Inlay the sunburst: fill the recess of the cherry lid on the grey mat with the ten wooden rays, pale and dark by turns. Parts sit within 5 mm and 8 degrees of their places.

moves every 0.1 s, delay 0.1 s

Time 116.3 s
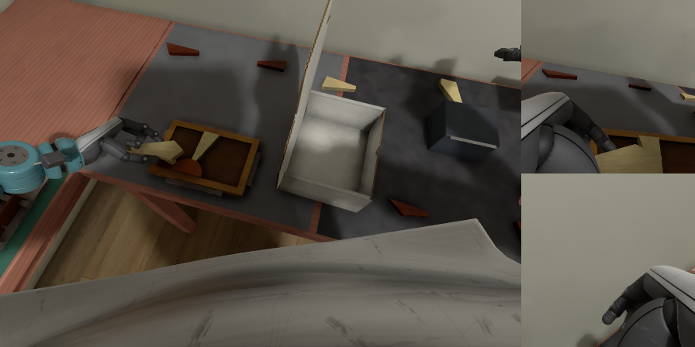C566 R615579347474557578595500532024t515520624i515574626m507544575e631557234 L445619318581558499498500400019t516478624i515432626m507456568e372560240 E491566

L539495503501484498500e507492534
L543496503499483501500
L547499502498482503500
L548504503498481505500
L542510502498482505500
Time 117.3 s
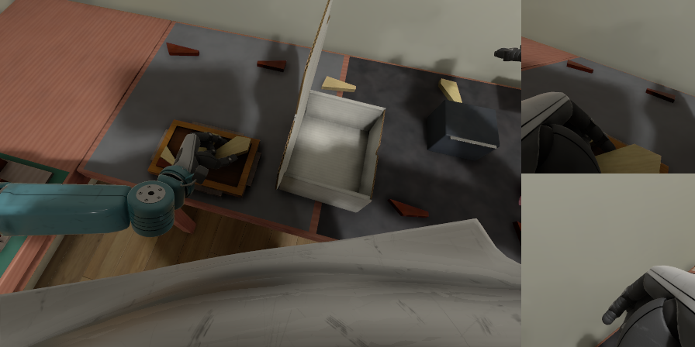C566 R615579347474557578595500532024t515520624i515574626m507544575e631557234 L481624321570560538548499412019t516478625i515432626m507456568e393573268 E491566

hold
L499502501500502503500
L498505501499503506500
L499507501498502506500
L501506501497501505500
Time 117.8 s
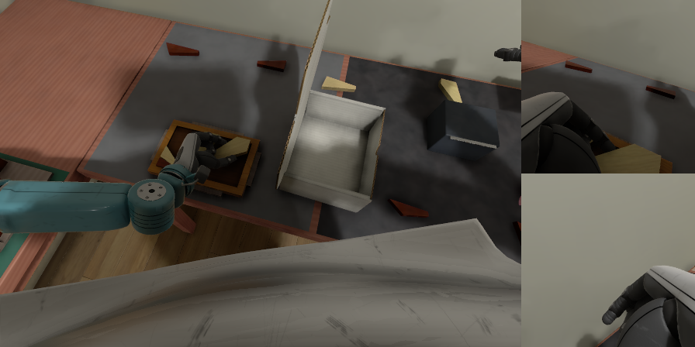C566 R615579347474557578595500532024t515520624i515574626m507544575e631557234 L481625321568564536546501411019t516478625i515432626m507456568e393572269 E491566

L503504501
L504502502
L502502502501500498500
L500503501503500496500
L499505499503500495500
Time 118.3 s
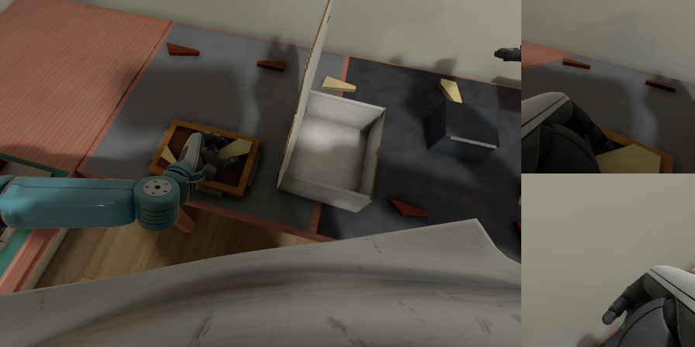C566 R615579347474557578595500532024t515520624i515574626m507544575e631557234 L482627322567566534545500411019t516478625i515432626m507456568e394572270 E491566

L498506499503500495500t500496499i501504499
L498505499502500496500t500499500i500501500
Lt500501500i500499500
Lt499501500
L500503500t499502500i499498500
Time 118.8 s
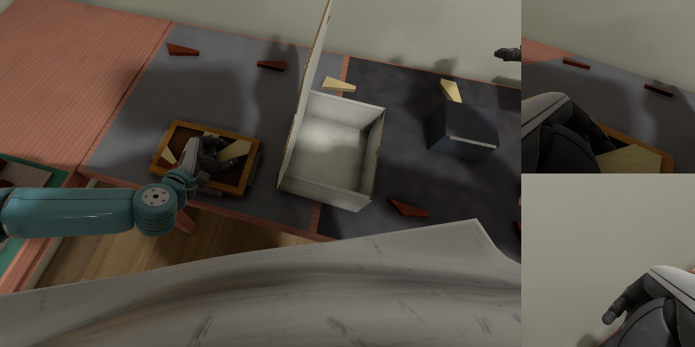C566 R615579347474557578595500532024t515520624i515574626m507544575e631557234 L481628322571560537545501411020t516479625i515431626m507456568e393575267 E491566

Lt499503500i499497500
Lt499505500i499494500
Lt499505500i500493500
Li499493500
Rt500499500i500501500 Lt498504500i499494501
R503507504 L500500499
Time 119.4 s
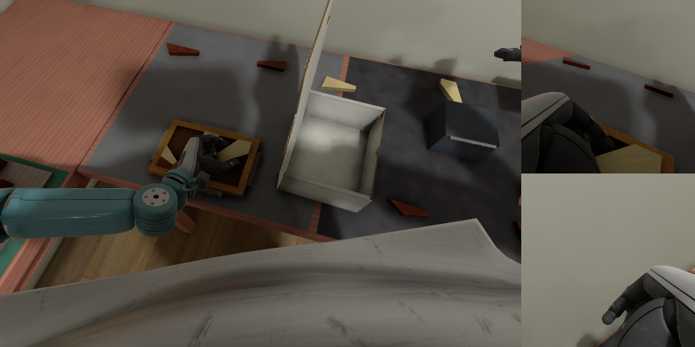C566 R615579347474557578595500532024t515520624i515574626m507544575e631557234 L481628322571560537545501411026t517483625i515427625m507456568e393575267 E491566

R508517508501500500500 L500497499i499495501
R512528515502500501500t500499500 L500492500i499497500
R513535521503501501500e500505516 L500486501t500499500m500500501
R506533525498503500500 L492479500500501500500t500496500i500502500m500500503
R499526526490505497500 L482474500500503499500i501503500m500500505
